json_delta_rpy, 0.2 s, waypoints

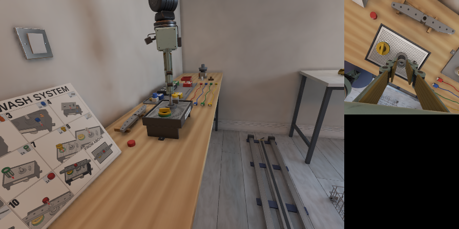R 676 -398 982, 0 0 -100, 37 -93 0, 28. Base. Camera 426 307 1162, 31 -87 -39, -95 -30 -7

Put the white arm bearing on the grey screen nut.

{"arm": {"position": {"x": 0.0, "y": 0.0, "z": -6.0}, "rotation": {"roll": 0.2, "pitch": -0.2, "yaw": -0.5}, "grip": 0.13}, "base": {"forward": 0.0, "left": 0.2, "turn_left": 0.0}}
